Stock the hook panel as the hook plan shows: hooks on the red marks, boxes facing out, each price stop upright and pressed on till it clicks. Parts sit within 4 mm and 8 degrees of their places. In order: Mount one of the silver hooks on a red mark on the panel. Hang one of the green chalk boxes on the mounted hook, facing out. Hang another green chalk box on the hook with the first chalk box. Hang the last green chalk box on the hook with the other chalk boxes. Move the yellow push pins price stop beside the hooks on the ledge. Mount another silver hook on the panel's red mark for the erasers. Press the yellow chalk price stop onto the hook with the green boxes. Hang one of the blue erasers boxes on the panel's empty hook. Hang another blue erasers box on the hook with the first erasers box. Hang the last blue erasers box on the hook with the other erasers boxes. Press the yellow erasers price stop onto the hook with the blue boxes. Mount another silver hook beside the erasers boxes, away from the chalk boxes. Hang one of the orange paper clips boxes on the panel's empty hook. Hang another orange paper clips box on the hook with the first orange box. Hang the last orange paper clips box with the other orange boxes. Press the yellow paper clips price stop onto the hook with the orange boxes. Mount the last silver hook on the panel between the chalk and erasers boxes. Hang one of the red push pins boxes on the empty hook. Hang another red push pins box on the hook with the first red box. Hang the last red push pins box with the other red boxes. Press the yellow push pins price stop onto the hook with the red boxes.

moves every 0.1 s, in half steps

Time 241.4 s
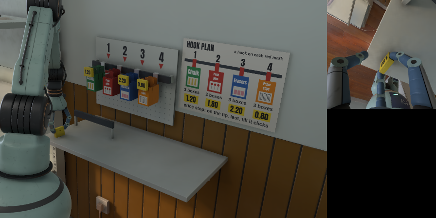C519 R391645581500600501583501444055t500457647i529514648m471513648e404514529

Rm510497498
Ri488499498m510499498
hold
hold
R502486500500496502500
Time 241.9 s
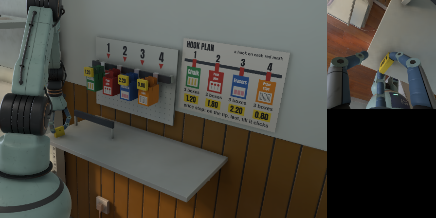C519 R391645582500600501583501445055t500457647i528514649m471513649e404514529

R508468500500490502500
R527442497502474500500
R545424497502454498500
R560412495502438498500
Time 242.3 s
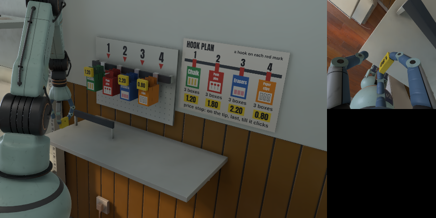C519 R398631581500600502595501468055t500457647i528514649m471513649e407508521

R568408497500430498500
R572408498500426498500
R574408498501424496500
R573408500501426496500
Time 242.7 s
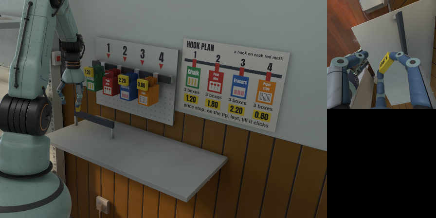C519 R414611580500600504597499523055t500457647i528514649m471513649e412501507

R573408502501426496500
R576408507501426496500
R575410513499428496500
R569420520497436495500
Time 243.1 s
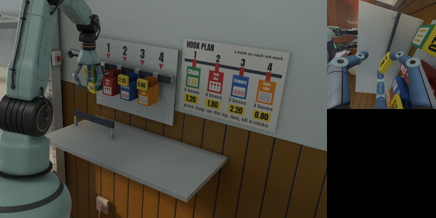C519 R430591582500600505572497569055t500457647i528514649m471513649e414499499

R560438526497448495500
R544458527496464497500
R527476520496480497500
R512492511
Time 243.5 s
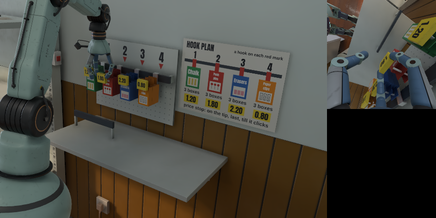C519 R438583586501600502554497584055t500457647i528514649m471513649e416500503

hold
hold
hold
R500498502500500502500
R502496502499498504500
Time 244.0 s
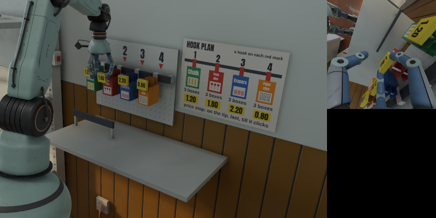C519 R438583587501600502554498584055t500457647i528514649m471513649e416501503

R504496503497498506500
R503498505495498507500
R504498509495498507500
R506498509
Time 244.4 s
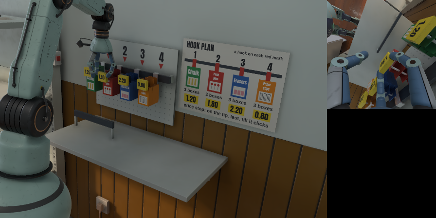C519 R439582588496600499553503585055t500457647i528514649m471513649e418502507

R507500507
R505500507
R504498509
R506498509
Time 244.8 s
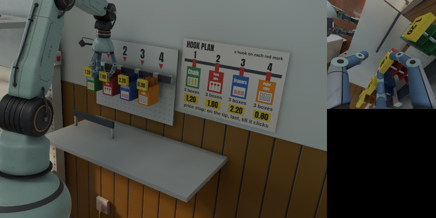C519 R440582590496600499553503585055t500457647i528514649m471513649e419503509

R506500509
R505502507
R505500505
R503500505
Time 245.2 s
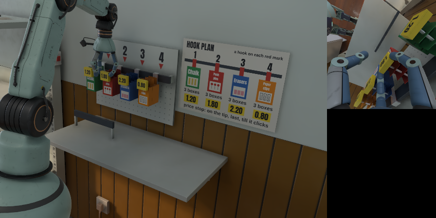C519 R441582591496600499553503585054t500457647i528514649m471513649e419504510

R503500505
hold
hold
R498500498
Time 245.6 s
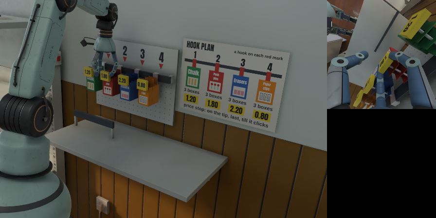C519 R441582592496600499553503585054t500457647i528512649m471512648e419504511

R497500495
R497500493
R497500493
hold
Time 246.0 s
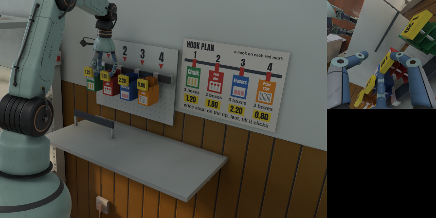C519 R441582591496600499553503585055t500457647i528515649m471515649e419503509

hold
hold
R498498498i494499499m505498499
R498490498i500499500m501500500
R497476493t500498500i502501500m498501500
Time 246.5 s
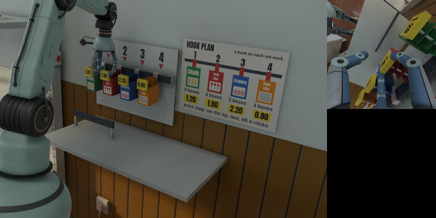C519 R441580590496600499553503585057t500457647i529516650m470516649e419503509

R493462486t500495500i503502499m497502499
R481452470500500498500t500498500
R469450451501500496500t500503500i506504499m493504499
R461462439501500496500t500507500i506504498m496503499
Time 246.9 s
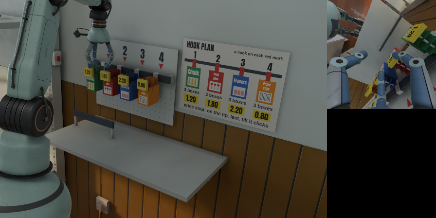C519 R436570582498600500553501585065t500456647i533519649m465519648e416500501

R460476435501500496500i503502498m498502499
R469488451501500496500m501500499
R483494472i499500499
R494498491
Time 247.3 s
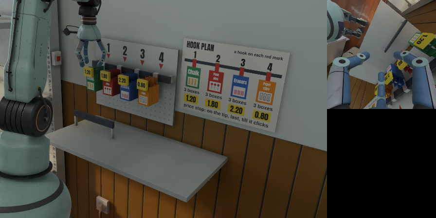C519 R430568573500600501553499585063t500461647i535520647m465519647e412496489

Ri499500500m501500500
R500500500
hold
hold
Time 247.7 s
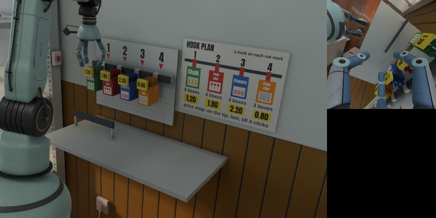C519 R430568573500600500553500585062t500461647i534520647m466519647e412496489

hold
hold
hold
hold
